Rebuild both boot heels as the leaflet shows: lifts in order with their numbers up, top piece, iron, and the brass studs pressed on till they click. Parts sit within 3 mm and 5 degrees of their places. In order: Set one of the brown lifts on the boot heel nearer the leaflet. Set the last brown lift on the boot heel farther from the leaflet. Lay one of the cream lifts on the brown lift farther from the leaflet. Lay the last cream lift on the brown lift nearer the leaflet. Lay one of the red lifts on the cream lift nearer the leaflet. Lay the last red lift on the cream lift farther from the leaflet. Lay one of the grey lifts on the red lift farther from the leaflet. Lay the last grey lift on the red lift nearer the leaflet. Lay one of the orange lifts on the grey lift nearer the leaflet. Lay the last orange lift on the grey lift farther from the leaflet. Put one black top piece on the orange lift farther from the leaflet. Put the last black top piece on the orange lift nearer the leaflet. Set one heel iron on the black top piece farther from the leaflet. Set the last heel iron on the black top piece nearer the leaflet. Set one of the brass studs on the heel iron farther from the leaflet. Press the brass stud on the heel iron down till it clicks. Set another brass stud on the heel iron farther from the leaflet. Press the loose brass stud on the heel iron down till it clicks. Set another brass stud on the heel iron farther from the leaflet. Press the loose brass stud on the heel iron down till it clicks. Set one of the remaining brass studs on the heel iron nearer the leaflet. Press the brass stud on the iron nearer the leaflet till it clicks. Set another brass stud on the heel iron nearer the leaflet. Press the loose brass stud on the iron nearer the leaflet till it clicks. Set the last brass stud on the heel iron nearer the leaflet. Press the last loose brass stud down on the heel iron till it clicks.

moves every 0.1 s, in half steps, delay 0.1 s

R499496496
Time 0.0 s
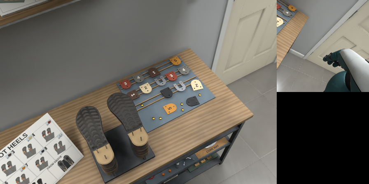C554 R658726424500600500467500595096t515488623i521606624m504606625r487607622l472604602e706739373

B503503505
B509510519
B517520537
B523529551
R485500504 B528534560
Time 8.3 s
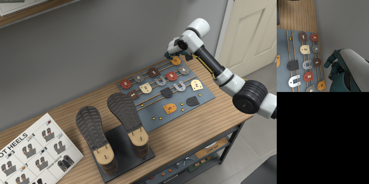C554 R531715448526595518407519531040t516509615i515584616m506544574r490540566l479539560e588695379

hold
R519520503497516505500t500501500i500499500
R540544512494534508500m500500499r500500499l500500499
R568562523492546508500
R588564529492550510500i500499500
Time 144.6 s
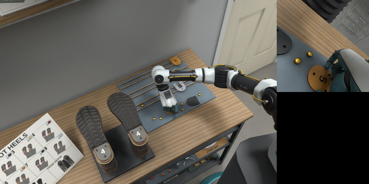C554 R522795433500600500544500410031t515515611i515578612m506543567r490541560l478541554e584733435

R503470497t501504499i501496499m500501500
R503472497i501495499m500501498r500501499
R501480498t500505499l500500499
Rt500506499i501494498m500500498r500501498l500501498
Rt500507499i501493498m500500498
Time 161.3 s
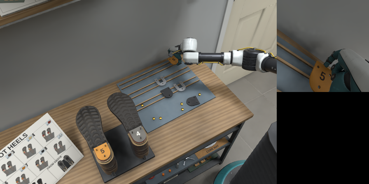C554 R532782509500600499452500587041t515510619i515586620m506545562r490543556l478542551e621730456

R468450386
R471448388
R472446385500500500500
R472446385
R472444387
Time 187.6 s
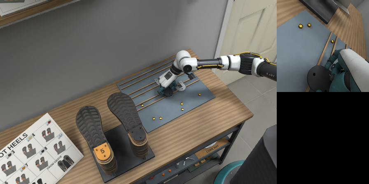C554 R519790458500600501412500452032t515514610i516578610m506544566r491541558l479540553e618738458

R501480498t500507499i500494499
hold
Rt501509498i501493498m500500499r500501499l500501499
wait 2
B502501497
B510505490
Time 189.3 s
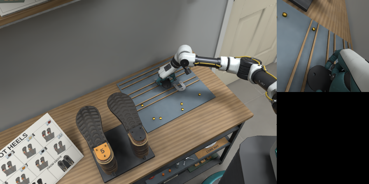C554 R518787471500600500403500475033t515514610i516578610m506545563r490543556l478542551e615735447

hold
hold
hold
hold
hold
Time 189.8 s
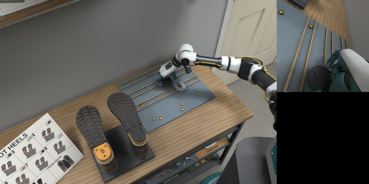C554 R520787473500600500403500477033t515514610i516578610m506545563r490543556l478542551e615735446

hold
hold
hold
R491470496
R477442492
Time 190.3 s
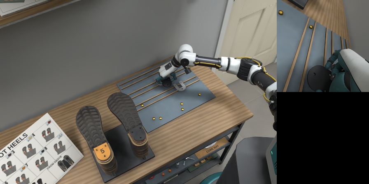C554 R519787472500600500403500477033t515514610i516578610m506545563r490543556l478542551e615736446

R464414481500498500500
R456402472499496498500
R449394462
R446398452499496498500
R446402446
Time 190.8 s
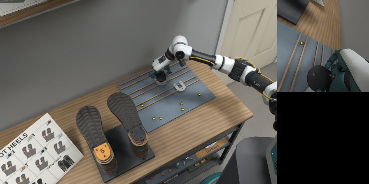C554 R509767467501600500403501476033t515514610i516578610m506545563r490543556l478542551e603736444

R444404438499496498500
R445410432501496498500
R445414425501494498500
R444420420499494498500
R445424415499494498500
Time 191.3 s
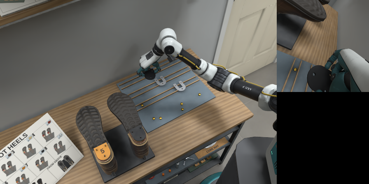C554 R494744451503600500404503472033t515514610i516578610m506545563r490543556l478542551e577737432

R446430411499496498500
R445436409501496498500
R444442405501494498500
R445446403501494498500
R446452396499494498500
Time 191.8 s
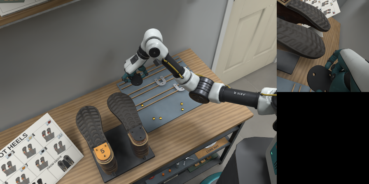C554 R479727429505600500406505467033t515514610i516578610m506545563r490543556l478542551e553728411

R445460394499494498500
R447468392499494498500
R446474390501494498500
R448484390501494498500
R450494387499494498500
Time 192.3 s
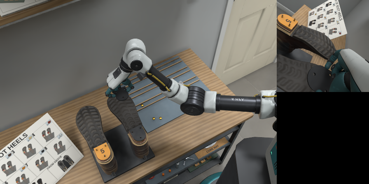C554 R465718402508600500408507462033t515514610i516578610m506545563r490543556l478542551e541716389

R452508389499494498500
R454518388500494500500
R460530395500494500500
R467536405500496500500
R477534428500496500500
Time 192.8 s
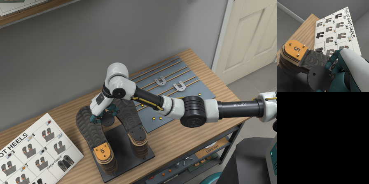C554 R452721373510600501410509457033t515514610i516578610m506545563r490543556l478542551e537706371

R485526450500498500500
R493516473
R498504486
hold
Ri500494500
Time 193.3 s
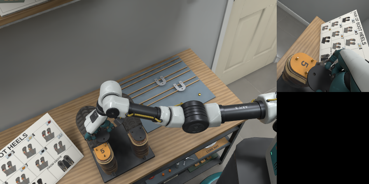C554 R448728361511599501411510456033t515514610i516578610m506545563r490543556l478542551e537704365

hold
R504498499
hold
Rt501508498i501492498
hold
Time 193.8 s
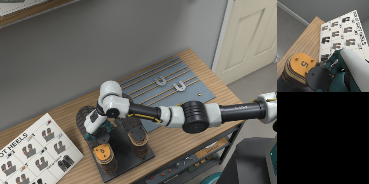C554 R448728361511599501411510456032t515516610i515579611m506545563r490543556l478542551e537704365

hold
hold
R506498498
hold
hold
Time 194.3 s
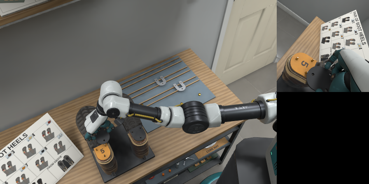C554 R448728362510599501411510456032t516516609i515579611m506545563r490543556l478542551e537704365

R503496497
hold
R503482497492498500500
R502456501477498498500
R503442505466498497500
R505446503462498496500
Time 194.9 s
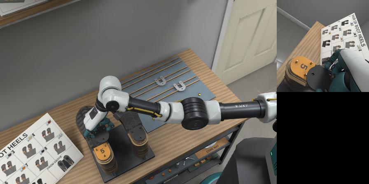C554 R448723362512599491411506454032t516516609i515579611m506545563r490543556l478542551e537702368

R504466501468500496500
R504482499
R503494495496500501500
hold
hold
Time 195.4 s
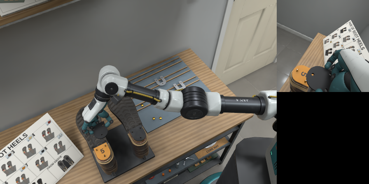C554 R448717361514595473412499453032t516516609i515579611m506545563r490543556l478542551e537694374

R506498498500500500500
R504512499e499512502
R502530499e494538502
R501546498e490562501
R503544497t499507499e488570501
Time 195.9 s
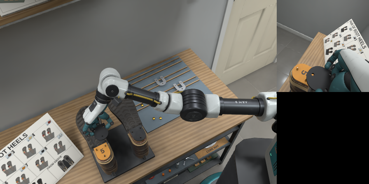C554 R448722362514595473412499453032t516516609i515579611m506545563r490543556l478542551e536698374

R505528497e490560501
R507506496e490538501
R507492496
hold
hold
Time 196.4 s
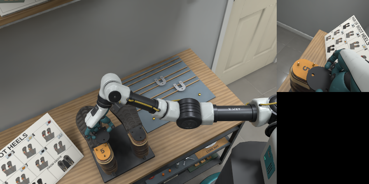C554 R448727361514595473412499453032t515516610i515579611m506545563r490543556l478542551e534712374

hold
hold
R504504476498500499500
R504508451497502497500
R504510437497502497500
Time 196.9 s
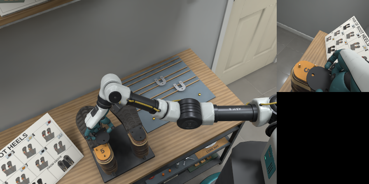C554 R448728359514595472412499453032t515516610i515579611m506545563r490543556l478542551e534712373

R503510441
R504514460498500499500
R505518478
R502518493
R503518495
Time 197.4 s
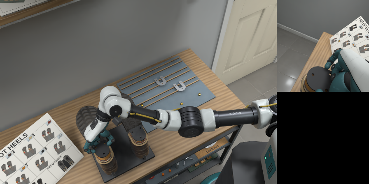C554 R448732348516594470411500454032t515516610i515579611m506545563r490543556l478542551e535716367

R503516497
R503518497
hold
R503502497
hold
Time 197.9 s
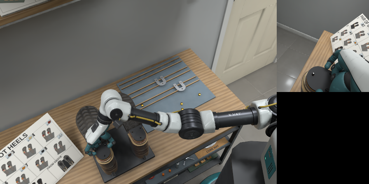C554 R448736348515594470411500454032t515516610i515579611m506545563r490543556l478542551e535720367

hold
Rt500504500i501496499
R503496497t499500500i500499500
R503492497t500498503i500502504
R502488499t499496507i499505507
R504480499t501493511i500508512m500499503r500499502l500499501
R504474499t500491511i500508510m500499506r500499504l501497503
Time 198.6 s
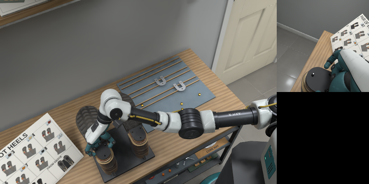C554 R448735348516594470411500454037t514512615i515583617m506545563r490543556l478542551e535719367

R503470497t503493507i500506506m500500506l500499504
R501470498m500500506r500499506l501499503
R501474498t501498501m500499505
R503484497m500499504r500499505l500501503
R503490497t498499500r500500502l500500503
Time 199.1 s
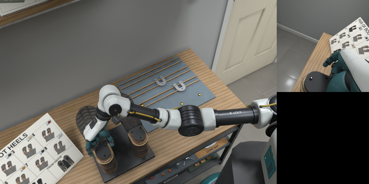C554 R448729348516594470411500454049t517503625i515591626m506544573r490541564l479539555e535714367

Rr500500502l500500503
hold
hold
R506486523502500501500t500503497i500493492l501500501
R510474553505500503500t500508490i500490485
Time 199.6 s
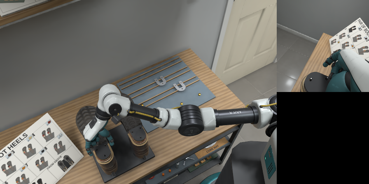C554 R448728348516594471411500454049t515503625i515590625m506544574r490540566l478539559e535713367

R516464585507500504500i500496492
R522466600509500504500t500502493i501498493
R528472608510500506500t500502496i501500500
R533478611510498506500t499500500i500499499m500500499r500500499l500500499
R538486614509498504500t500502497i500500499m500500501r500499500l500499500
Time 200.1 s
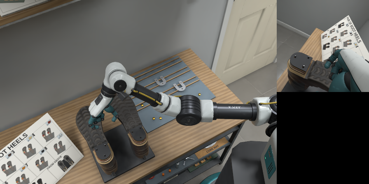C554 R453721373511597477411500454036t515511614i516581613m506544574r490540566l479539559e535713378

R540492614507498504500t500500499i500499499m499500500r500500499
R544498612507500504500m500500499l500500499
R545502610509500502500t499500500i500499500
R548508611509500502500t500501500m501500500l500501500
R550514611507500504500t500501500
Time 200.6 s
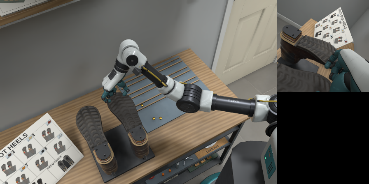C554 R463721404508598485412500453035t515512613i515580612m506544573r490540565l479539558e538717395

R551520609507500504500m500500499
R552522604507498502500m500500499r500500499l500500499
R554528604507498502500
R556534601507500504500
R555540599507500504500
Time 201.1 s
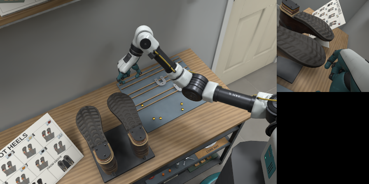C554 R476728433505599491412500452034t515513613i515580612m507544572r490540564l478540558e547724413

R556546595507500502500
R557552591505500503500
R556560589505500503500
R557566582505500503500
R557574576505500503500
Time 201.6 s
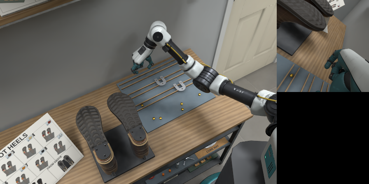C554 R490742458502600496412500452034t515513613i515580612m507544572r490540564l478540558e562731430

R558580570505500503500
R556586562504500501500
R553594552504500501500
R550600543
R547600531502500501500
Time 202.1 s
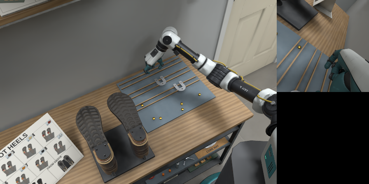C554 R503766475501600499412500452034t515513613i515580612m507544572r490540564l478540558e580739440

R541596522
R532574510
R521552503
R512526499
R508510498
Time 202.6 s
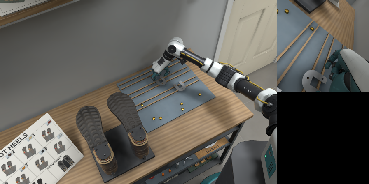C554 R511786480500600500412500452034t515513613i515580612m507544572r490540564l478540558e591744442

R503500497
hold
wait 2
R503496497
R503498497
R503512495
